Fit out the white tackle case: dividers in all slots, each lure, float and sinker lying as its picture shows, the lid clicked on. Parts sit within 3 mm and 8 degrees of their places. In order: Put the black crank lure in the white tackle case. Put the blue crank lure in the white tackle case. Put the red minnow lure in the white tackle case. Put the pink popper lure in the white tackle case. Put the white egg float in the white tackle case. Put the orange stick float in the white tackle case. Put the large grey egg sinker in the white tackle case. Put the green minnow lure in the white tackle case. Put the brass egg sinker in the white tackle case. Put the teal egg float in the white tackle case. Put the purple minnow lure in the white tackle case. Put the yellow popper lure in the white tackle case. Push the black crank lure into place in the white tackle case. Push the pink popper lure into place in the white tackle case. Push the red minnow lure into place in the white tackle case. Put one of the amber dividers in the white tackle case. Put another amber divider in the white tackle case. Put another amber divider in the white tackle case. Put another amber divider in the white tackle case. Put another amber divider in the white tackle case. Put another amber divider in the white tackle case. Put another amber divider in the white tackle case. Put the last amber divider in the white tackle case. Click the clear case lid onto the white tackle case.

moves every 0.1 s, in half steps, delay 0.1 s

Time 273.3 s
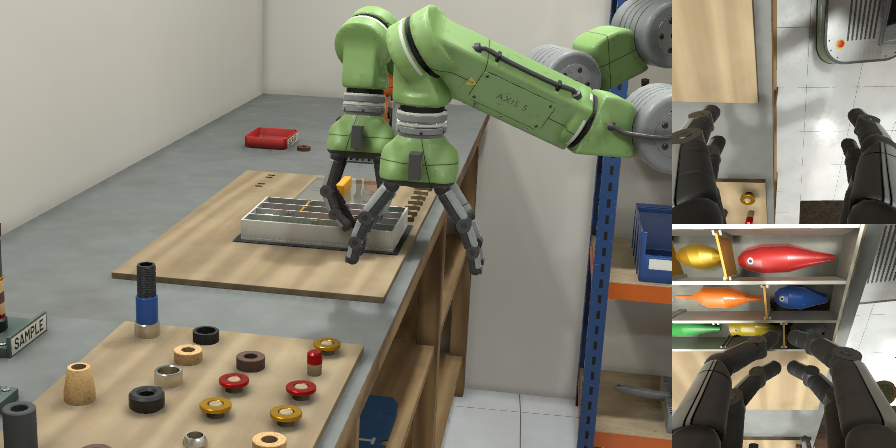C515 R509602629496599484598501481012t519486647i518514647m482512646r482487647e584555663 L526598575500600500598500480126t518574647i518426647m482426646r482574647e600557578

R502496500
R503484505
R506474511500496500500
R515478534500484500500
R526488561500470500500
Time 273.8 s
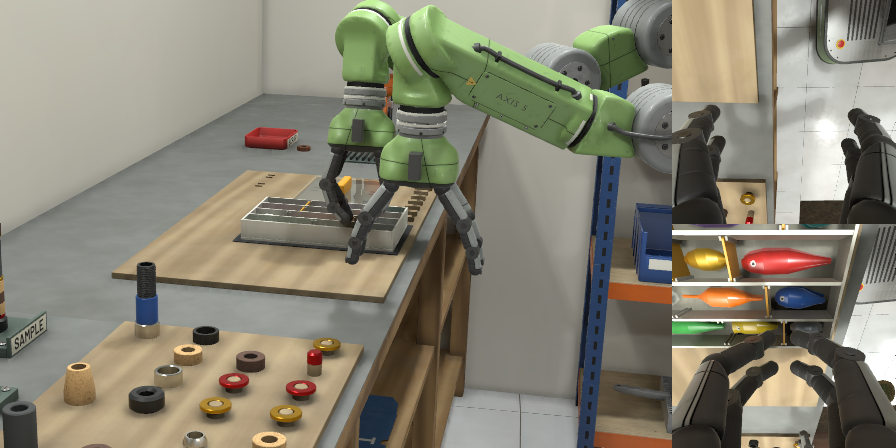C515 R510599631496599484599501484014t519485647i518515647m482514646r482486647e585554664 L526598574500600500598500480126t518574647i518426647m482426646r482574647e600557578

R535494585500458500500
R542498601500452500500
R544500608500448498500
R544500610502446498500
R544500610502446498500
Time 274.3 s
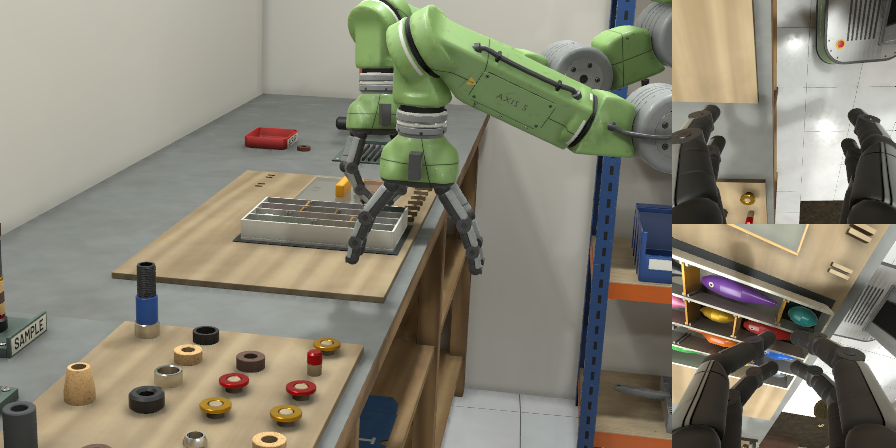C515 R519598656503599483597501526014t519485647i518515647m482514646r482486647e593553675 L526598575500600500598500480126t518574647i518426647m482426646r482574647e600557578

R546500610502446498500
R546500608500446498500
R546500610500444500500
R546500610502444500500
R546502610502446498500
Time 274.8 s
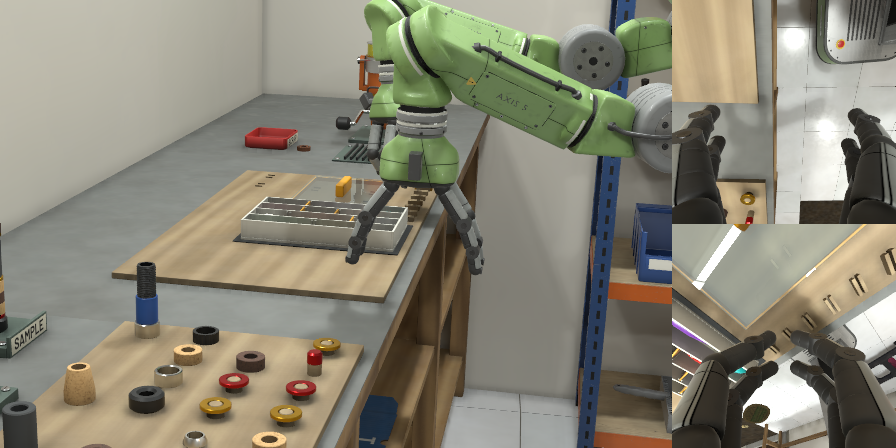C515 R532598689510599488568502574014t519485647i518515647m482514646r482486647e601547683 L526598575500600500598500480126t518574647i518426647m482426646r482574647e600557578

R544502608502448498500
R543500605502448498500
R540500592502454500500
R535500577502462500500e507492516
R527500557502470498500e503502513
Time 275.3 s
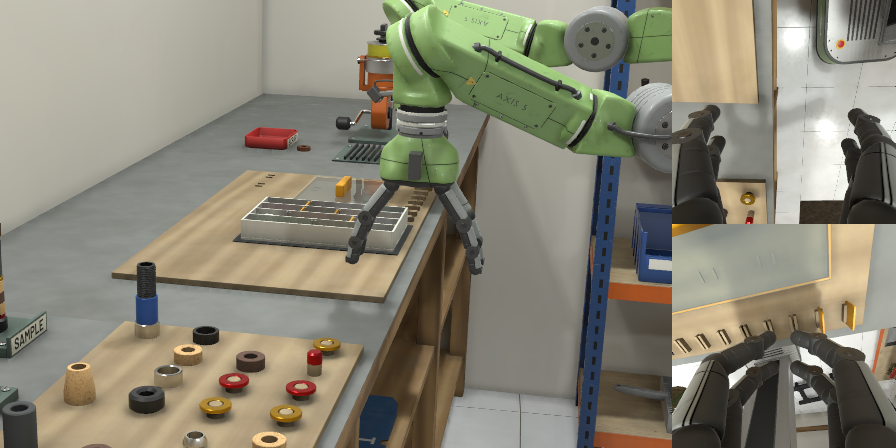C515 R542598714514599493533502594014t519485647i518515647m482514646r482486647e604542689 L526598575500600500598500480126t518574647i518426647m482426646r482574647e600557578

R516498538502480498500e500508510 Le498498500
R508498518502490500500
R503498505
hold
hold
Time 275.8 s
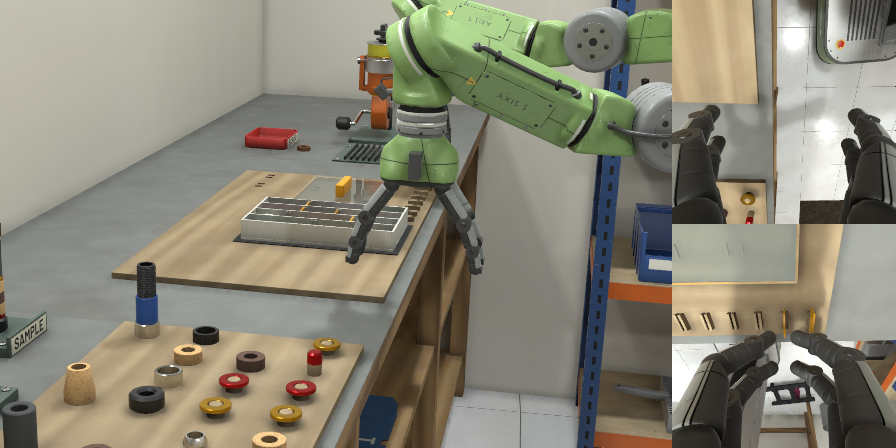C515 R544598721515599496521501598014t519485647i518515647m482514646r482486647e604543690 L526598575500600500598500480126t518574647i518426647m482426646r482574647e600557578

hold
R502514498
R502526498
R502528498
R500522500
R502520500
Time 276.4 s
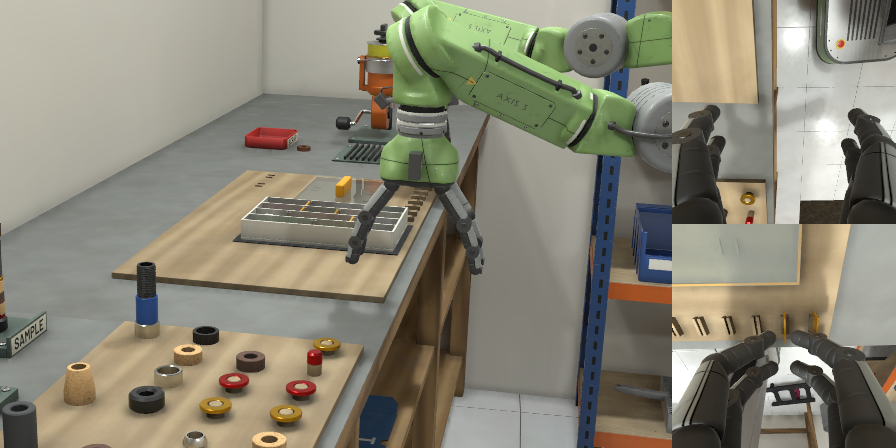C515 R545604721515599496521501598014t519485647i518515647m482514646r482486647e605546690 L526598575500600500598500480126t518574647i518426647m482426646r482574647e600557578

R502516498500498500500
hold
R500500500
hold
hold
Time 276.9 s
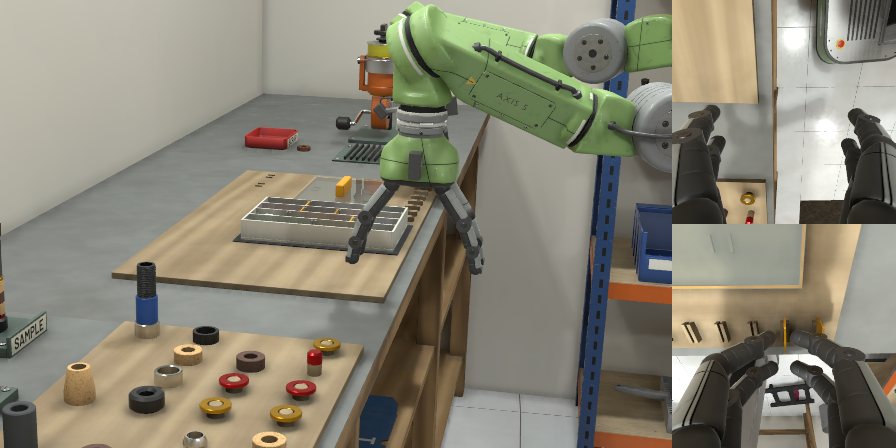C515 R544606721516599496520501598014t519485647i518515647m482514646r482486647e604547690 L526598575500600500598500480126t518574647i518426647m482426646r482574647e600557578

Rt500504499i500496499m500498500r500503500
Rt500506499i500494499m500496500r500505500
Ri500494500m500496500r500505500
Rt500504500i500495500m500496500r500505500
Rt500504500i500495500m500496500r500505500
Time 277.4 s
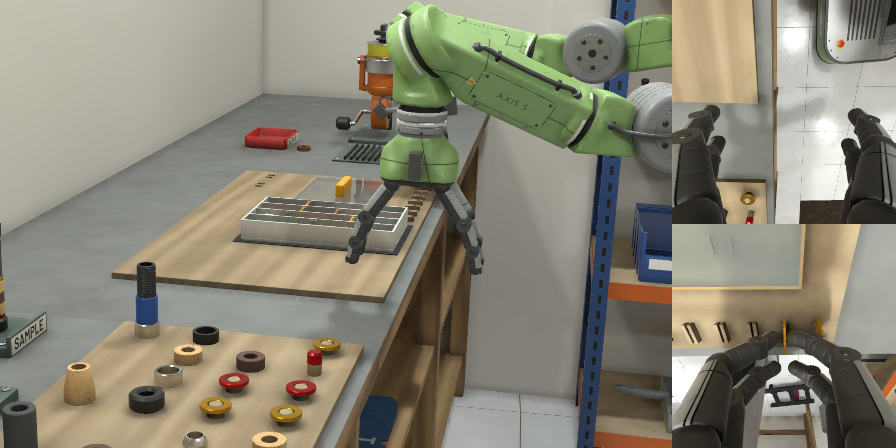C515 R545606721516599496520501598003t519491646i518509647m482511646r482490647e604547690 L526598575500600500598500480126t518574647i518426647m482426646r482574647e600557578

Rt500504500i500495500m500496500r500505500
Rt500499500i500500499m500495500
Rt500502499i500496498m500498499r500503498
Rt500506498i500491496m500493497r500508496
Rt500506498i500490496m500493496
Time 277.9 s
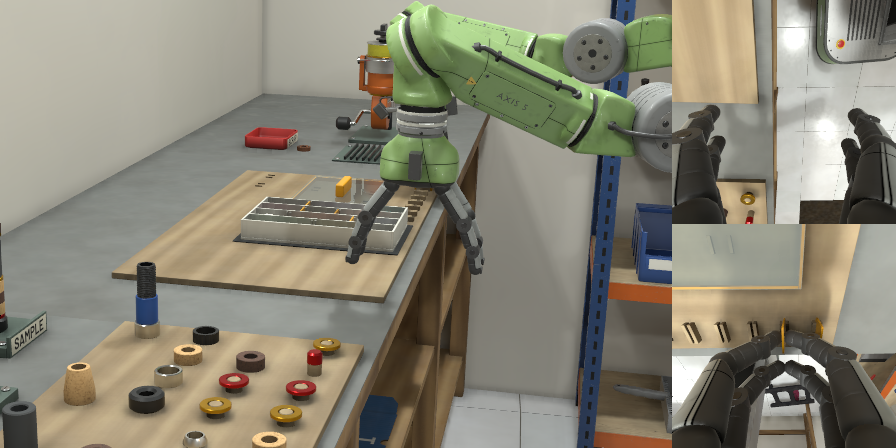C515 R545606721516599496520501598000t519492646i518508647m482507647r482494647e604547690 L526598575500600500598500480126t518574647i518426647m482426646r482574647e600557578

R502496498r500508496
R502484498t500506497
R500470498m500493497
R497456493500504500500
R489450483496512501500
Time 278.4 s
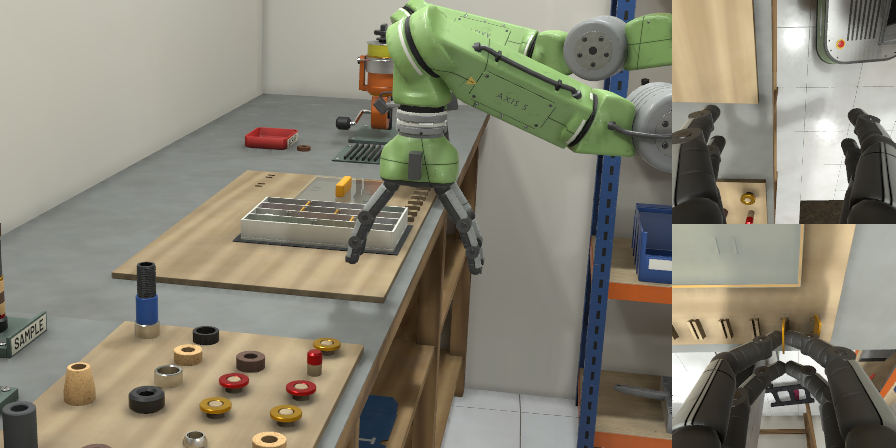C515 R544600720515599496521501598000t519493646i518507647m482507646r482495646e604544690 L526598575500600500598500480126t518574647i518426647m482426646r482574647e600557578

R465466454489528504500
R443488424484544507500
R432498408481554510500
R427500402479560512500
R425500400480562516500
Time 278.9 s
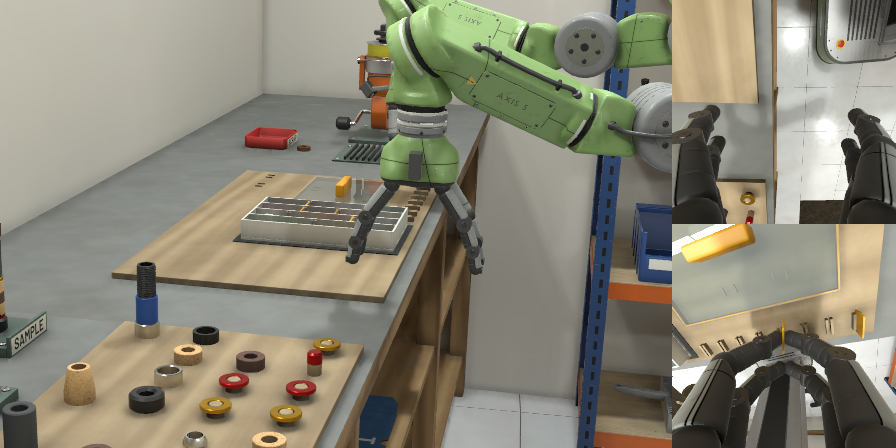C515 R531596703506598480553514584000t519493646i518507647m482507646r482495646e599549689 L526598575500600500598500480126t518574647i518426647m482426646r482574647e600557578

R426500398482560519500
R428500397483560521500e506546473 Le498498500
R428500397485562521500
R428500395489562524500
R427500394490562527500
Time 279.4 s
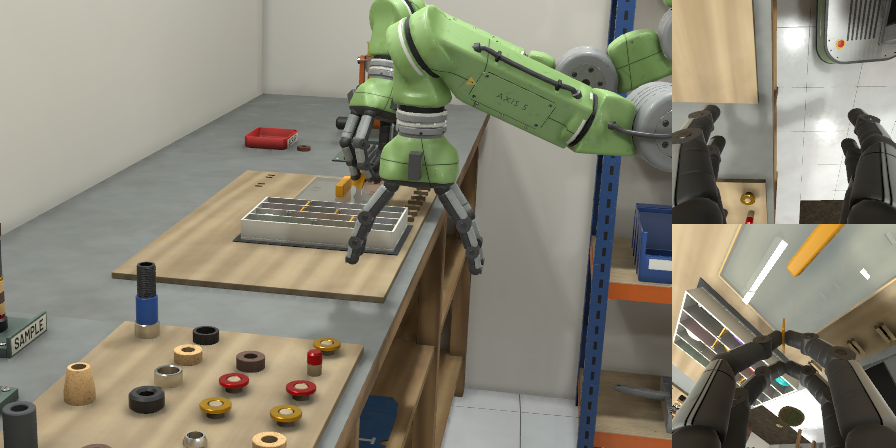C515 R510597675476593472585534540000t519493646i518507647m482507646r482495646e599561681 L526598575500600500598500480126t518574647i518426647m482426646r482574647e600557579

R427500394492562527500
R428498399497560526500
R436498408499552524500
R447500423500542520500
R466508448499530514500
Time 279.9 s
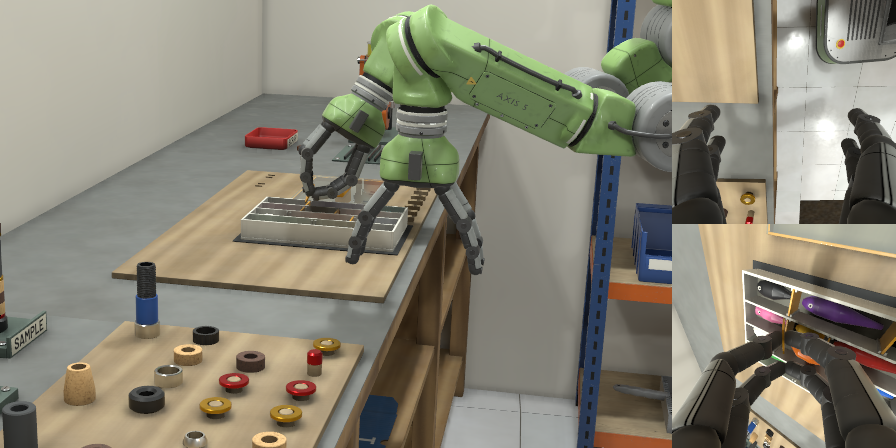C515 R491597649446584489584553493000t519493646i518507647m482507646r482495646e597565670 L526598575500600500598500480126t518574647i518426647m482426646r482574647e600557579

R482512472500518510500
R492510488
hold
hold
hold
